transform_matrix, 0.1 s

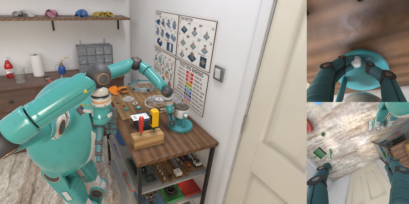R 297 -381 379, 2 0 -100, 0 100 0, 126, tips 0 -75 146, 12 74 147, -12 74 147. L 535 326 42, 19 1 -98, -13 99 -2, 13, tips 0 14 145, 12 -16 146, -12 -16 146. Base. Camera 486 -944 821, -6 89 -44, 100 8 3
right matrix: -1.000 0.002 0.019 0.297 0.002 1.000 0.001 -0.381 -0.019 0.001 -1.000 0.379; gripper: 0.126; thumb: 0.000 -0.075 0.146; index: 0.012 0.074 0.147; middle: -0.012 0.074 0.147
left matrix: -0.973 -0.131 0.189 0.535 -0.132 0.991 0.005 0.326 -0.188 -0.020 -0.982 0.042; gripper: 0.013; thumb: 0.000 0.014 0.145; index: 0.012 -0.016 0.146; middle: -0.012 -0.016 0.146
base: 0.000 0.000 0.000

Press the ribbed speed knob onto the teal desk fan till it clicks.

right matrix: -1.000 0.002 0.019 0.298 0.002 1.000 0.001 -0.380 -0.019 0.001 -1.000 0.380
left matrix: -0.975 -0.130 0.181 0.534 -0.131 0.991 0.007 0.327 -0.180 -0.017 -0.983 0.040; gripper: 0.000; thumb: 0.000 0.000 0.138; index: 0.012 -0.005 0.142; middle: -0.012 -0.005 0.142
